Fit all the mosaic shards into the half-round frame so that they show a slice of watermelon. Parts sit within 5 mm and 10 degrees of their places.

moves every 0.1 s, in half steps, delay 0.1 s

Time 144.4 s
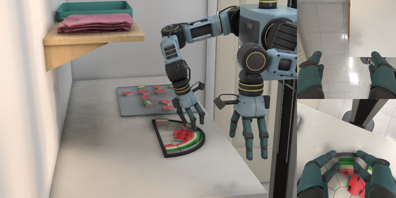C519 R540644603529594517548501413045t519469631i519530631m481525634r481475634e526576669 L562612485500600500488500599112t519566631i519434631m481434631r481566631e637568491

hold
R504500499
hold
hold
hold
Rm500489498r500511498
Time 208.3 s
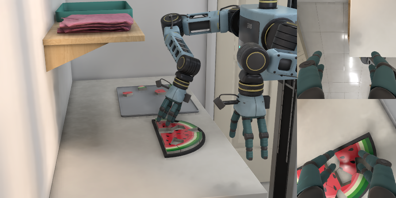C519 R514642606462592493530520593054t519465631i519535631m481535631r481465631e525567682 L562612485500600500488500599112t519566631i519434631m481434631r481566631e637568491

R499500494
hold
R500498500
R503496504e498490502
R503490506
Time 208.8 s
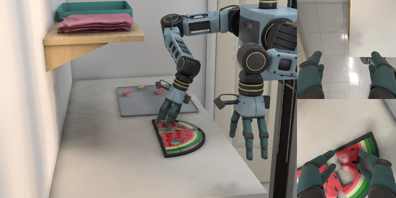C519 R514643605462592493530520593054t519465631i519535631m481536631r481465631e525567681 L562612485500600500488500599112t519566631i519434631m481434631r481566631e637568491

R503482506
R503476506
R501480504
R501488504
hold
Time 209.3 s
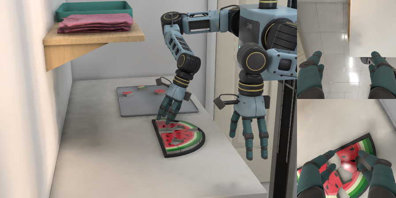C519 R514640606462592492530520593054t519465631i519535631m481536631r481465631e525565682 L562612485500600500488500599112t519566631i519434631m481434631r481566631e637568491

hold
hold
R501486524502514500500t500498500i500502500m500502500r500498500
R502476553502532500500
R502474593504556497500
R500482626506576497500
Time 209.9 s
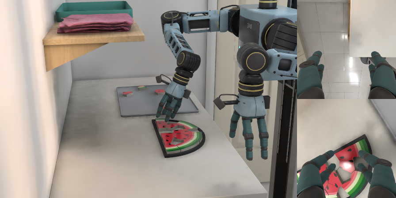C519 R514637611461592497539519590057t519463631i519536631m481537631r481464631e526563686 L562612485500600500488500599112t519566631i519434631m481434631r481566631e637568491

R500490649507590495500
R500496657507596495500e534498583
R501498661507598493500e543498587
R501500661507598493500e550496592 Le500502500
R499500663506598491500e561498594
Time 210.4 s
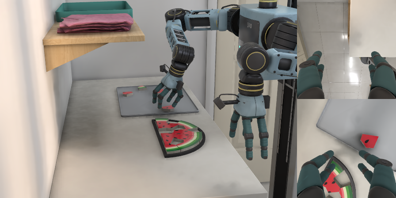C519 R514635639470593520582515555058t519463631i519537631m481537631r481463631e531563701 L562612485500600500488500599112t519566631i519434631m481434631r481566631e637567491

R499500663504598491500e568494591
R497498664502598491500e578496589
R499500665502598491500e583496582
R497500666500598492500
R498500667500598490500
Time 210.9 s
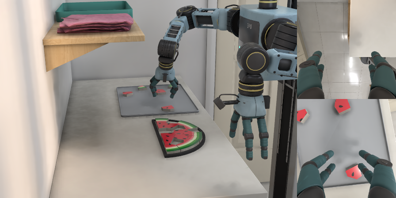C519 R514635672496594534599508489058t519463631i519537631m481537631r481463631e546562721 L562612485500600500488500599112t519566631i519434631m481434631r481566631e637568491

R498500669498598492500
R499500665497596493500
R500504645497584494500
R500508618497568496500
R502514583500546498500
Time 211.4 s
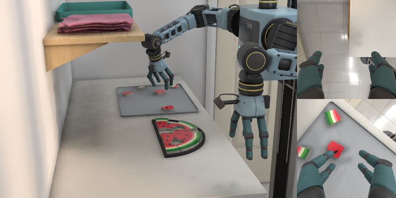C519 R514635706524594524570501428058t519463631i519537631m481537631r481463631e563562732 L562612486500600500488500599112t519566631i519434631m481434631r481566631e637568491

R502518553500530500500
R501518526
R502516512
R503510504
hold
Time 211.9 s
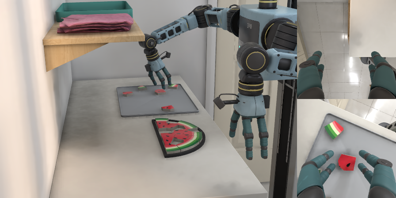C519 R514639717529594517552500414058t519463631i519537631m481537631r481463631e566563733 L562612486500600500488500599112t519566631i519434631m481434631r481566631e637568491

R500502500500500500500
R500500500
hold
hold
hold
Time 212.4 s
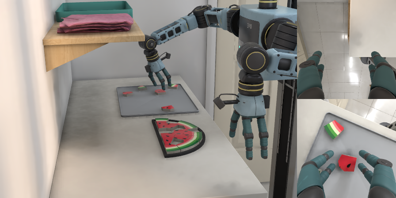C519 R514640717529594518552500414058t519463631i519537631m481537631r481463631e566563733 L562612486500600500488500599112t519566631i519434631m481434631r481566631e637568491

hold
R502500498
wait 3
R504510499
R506520499
R504526499
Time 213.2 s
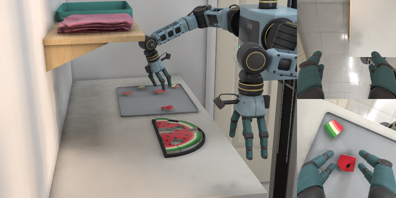C519 R514641717529594518552500414058t519463631i519537631m481537631r481463631e565563733 L562612485500600500488500599112t519566631i519434631m481434631r481566631e637568491

R502526500
R502518500
R502512500
hold
hold
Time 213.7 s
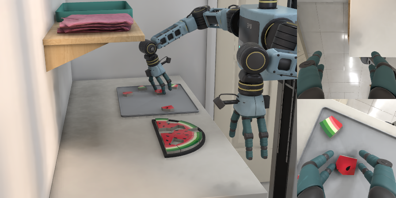C519 R514645716529594518552500414058t519463631i519537631m481537631r481463631e564564732 L562612486500600500488500599112t519566631i519434631m481434631r481566631e637568491

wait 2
Rm500486500r500514500
hold
Rm500486500r500514500
Rm500485499r500515499
hold
